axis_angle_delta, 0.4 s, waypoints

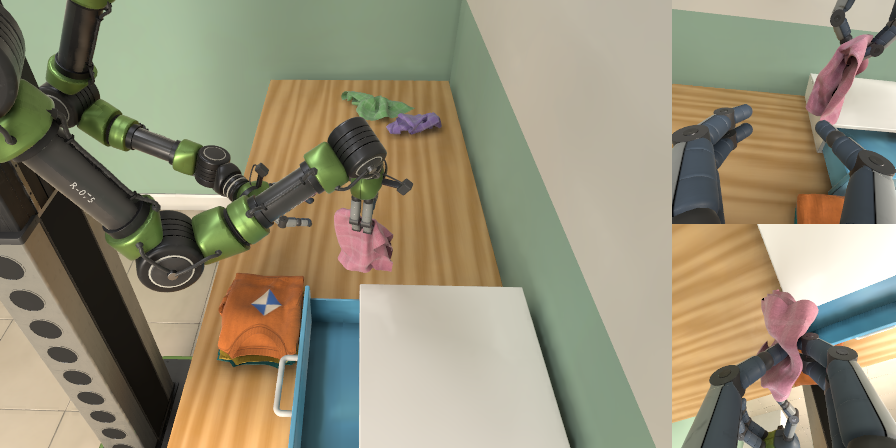R 535 20 1077, 0 0 -100, -29 -96 0, 0, tips 0 -4 141, 12 8 145, -12 7 145. L 405 128 1020, 96 0 -27, 0 -100 0, 70, tips 0 44 145, 12 -43 147, -12 -43 147. Base. Camera 508 -736 1765, -3 74 -67, 100 3 -1

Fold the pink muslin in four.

right position: 2.1 6.2 -1.6; rotation: 0.02 0.02 1.00 12.2; thumb: 0.0 1.3 -0.7; index: 0.0 -1.5 -0.7; middle: 0.0 -1.4 -0.7
left gripper: 7.0; thumb: 0.0 0.0 0.0; index: 0.0 0.0 0.0; middle: 0.0 0.0 0.0
base: 0.0 0.0 0.0
